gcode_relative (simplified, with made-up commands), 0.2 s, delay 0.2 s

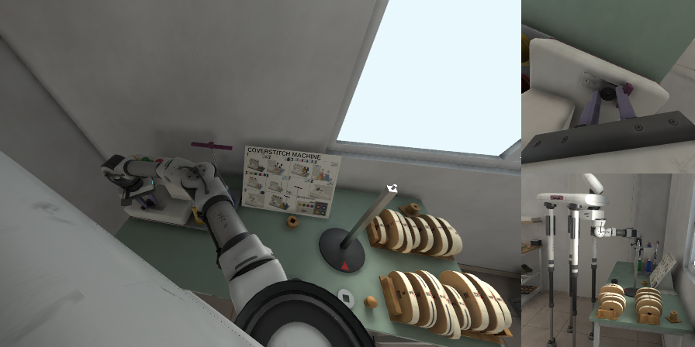R 393 664 856, 5 2 -100, -81 59 -3, 28. Base. Head 29 46. Camera 241 39 1480, 61 33 -72, 48 -88 0

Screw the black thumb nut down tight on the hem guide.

G91 G1 X0.1 Y0.1 Z0.0 A0.4 B0.7 C-21.9 S21.2
